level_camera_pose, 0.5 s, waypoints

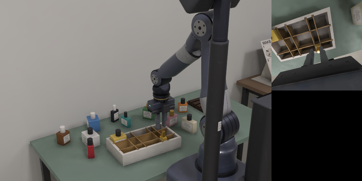R 95 781 1440, 0 100 1, 87 -1 49, 21. Base. Camera 899, -1 39 92, 100 2 0
R524695610500600501587499549021 B500500500

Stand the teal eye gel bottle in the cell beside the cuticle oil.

R493693651501600500579499562029
